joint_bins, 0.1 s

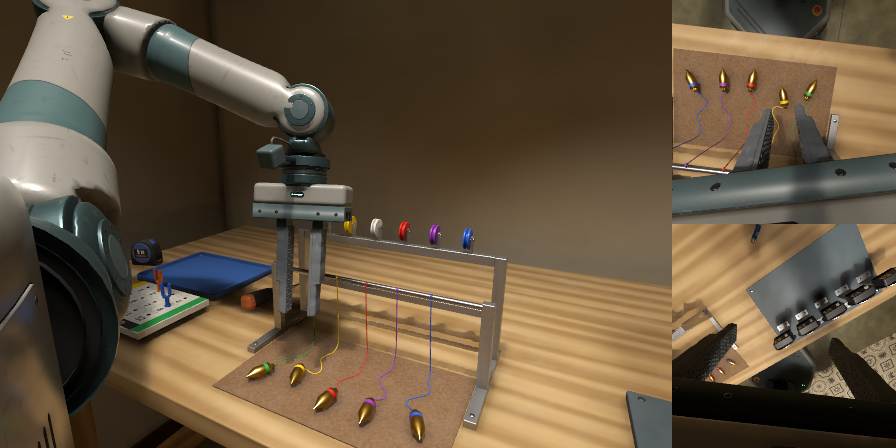R joints 127 -19 -132 17 -29 111 -147, 665 81 336, 0 0 -100, 0 -100 0, 128. L joints 11 126 -13 136 128 -67 84, 310 409 94, -11 -16 -98, -83 56 0, 30. Torso joints 524. Camera 195 -92 332, 31 92 -24, 95 -32 -1

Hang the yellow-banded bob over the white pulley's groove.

128 128 128 129 128 128 128 255 124 127 128 130 124 132 133 60 128
